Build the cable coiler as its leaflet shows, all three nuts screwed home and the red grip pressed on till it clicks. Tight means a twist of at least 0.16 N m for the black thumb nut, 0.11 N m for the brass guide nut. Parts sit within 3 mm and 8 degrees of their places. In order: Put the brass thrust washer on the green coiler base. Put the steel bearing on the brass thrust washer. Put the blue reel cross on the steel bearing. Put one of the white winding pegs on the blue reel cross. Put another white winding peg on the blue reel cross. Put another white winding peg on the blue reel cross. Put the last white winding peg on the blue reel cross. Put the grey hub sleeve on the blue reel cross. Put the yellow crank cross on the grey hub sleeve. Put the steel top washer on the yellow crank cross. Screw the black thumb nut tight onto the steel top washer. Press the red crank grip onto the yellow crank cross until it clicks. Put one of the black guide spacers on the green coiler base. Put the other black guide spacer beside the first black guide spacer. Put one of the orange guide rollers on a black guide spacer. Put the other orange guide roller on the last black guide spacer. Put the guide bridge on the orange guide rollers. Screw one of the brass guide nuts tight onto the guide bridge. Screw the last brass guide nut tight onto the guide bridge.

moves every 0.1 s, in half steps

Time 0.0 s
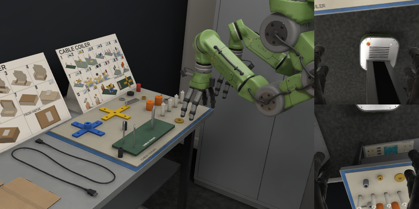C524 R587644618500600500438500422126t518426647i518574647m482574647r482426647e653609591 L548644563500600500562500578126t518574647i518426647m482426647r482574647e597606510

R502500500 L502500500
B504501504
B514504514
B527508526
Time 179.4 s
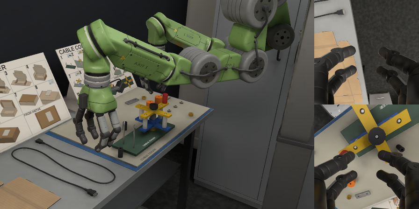C524 R507639596501600500416501446035t518475646i518526647m482524646r482476646e582595600 L471618453500600500576500435035t518525647i518475647m482475647r482525647e534579491

R466508454500416502500
R468508452498418502500
R468506450498416502500
R468506450498416500500
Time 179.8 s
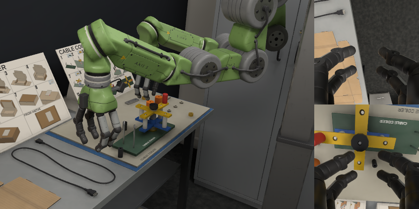C524 R499641585501600500465501406035t518475646i518526647m482525646r482476646e574593597 L471618453500600500576500435035t518525647i518475647m482475647r482525647e534579491

R469506447498418500500
R471508445498418502500
R473506445498418502500
R477506442500418502500
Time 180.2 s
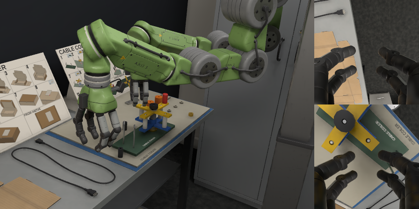C524 R492643573501600500527500404035t518475646i518526647m482525646r482476646e567589592 L471618453500600500576500435035t518525647i518475647m482475647r482525647e534579491

R479506442498418502500
R479508440498418502500
R480508438498418502500
R482506438498420502500
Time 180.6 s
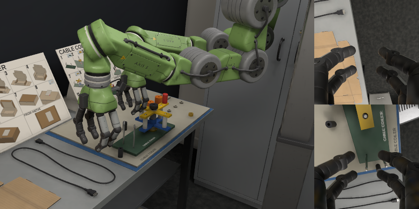C524 R487645559501600500578500438035t518475646i518526647m482525646r482476646e560586585 L471618453500600500576500435035t518525647i518475647m482475647r482525647e534579491

R484506437498420500500
R486508435498420500500
R488512435498420502500
R490520435498422502500
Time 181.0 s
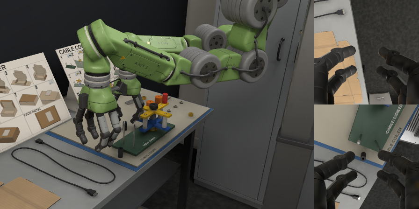C524 R483647544501600500600499494035t518475646i518526647m482525646r482476646e553581578 L471618452500600500576500435035t518525647i518475647m482475647r482525647e534579491

R495540440498430502500
R496562448498438502500e480512466 Le498498498
R498574464498456502500
R500572480498474502500
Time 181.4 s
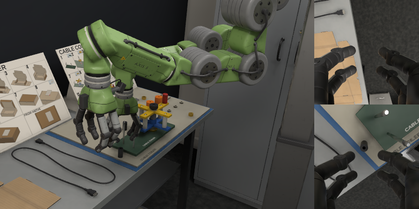C524 R482661534501600501594499535035t518475646i518526647m482525646r482476646e548582570 L471618452500600500576500435035t518525647i518475647m482475647r482525647e534579491

R501552490498486502500
R504534498
R504516502498500502500
hold
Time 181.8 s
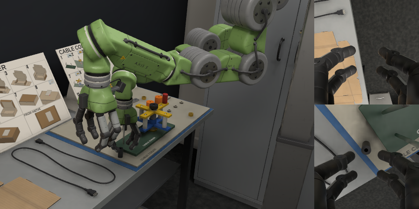C524 R482668533501600500592499539035t518475646i518526647m482525646r482476646e546583569 L471618453500600500576500435035t518525647i518475647m482475647r482525647e534579491

hold
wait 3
R502498502
hold
hold
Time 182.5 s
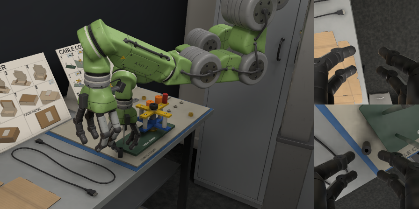C524 R481668533500600500592500539035t518475646i518526647m482525646r482476646e547583569 L471618453500600500576500435035t518525647i518475647m482475647r482525647e534579491

R502506504t500502500i500497500m500498500r500501500
R503518506t500504499i500492498m500494499r500506499
R503528506t500502500i500498500m500498500r500501500
R504530503t500505499i500493498m500493498r500507498
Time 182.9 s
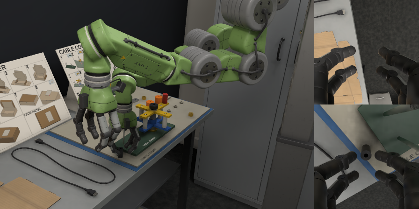C524 R481673534501600500592499539027t518478646i518521646m482522646r482479646e546584569 L471618453500600500576500435035t518525647i518475647m482475647r482525647e534579491

R504522502500500502500t500499501i500502501m500501501r500498501
R504514502r500498501
R504506502i500504501
Rm500502500e498504500 Le498498498
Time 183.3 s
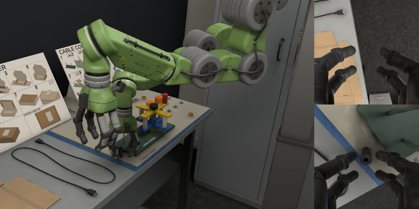C524 R481676534500600500592500539029t518477647i518522647m482522647r482478647e545584568 L471618452500600500576500435035t518525647i518475647m482475647r482525647e534579491

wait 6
R504498502
hold
hold
hold
Rt500506500i500494500m500495500r500506500
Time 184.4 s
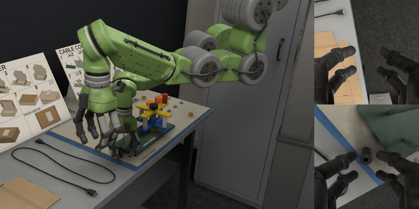C524 R481676533500600500592500539030t518477647i518523647m482523647r482477647e545585568 L471618453500600500576500435035t518525647i518475647m482475647r482525647e534579491

Rt500512500i500488500m500489500r500512500
Rt500504500i500497500m500497500r500503500
Rt500506498i500492497m500492498r500508497
Rt500510496i500485494m500486495r500514494
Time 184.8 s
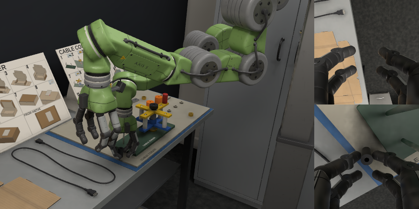C524 R481676533500600500592500539015t518484647i518516646m482516646r482485646e545585568 L471618452500600500576500435035t518525647i518475647m482475647r482525647e534579491

Rt500515494i500478491m500479491r500521491
Ri500480492m500484493
Rt500514494r500511495
hold
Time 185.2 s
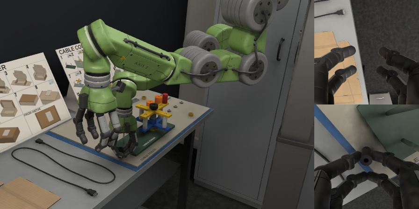C524 R481676533500600500592500539011t518486646i518513646m482506643r482495643e545585568 L471618453500600500576500435035t518525647i518475647m482475647r482525647e534579491

hold
R504492502
R504484502
R504478502
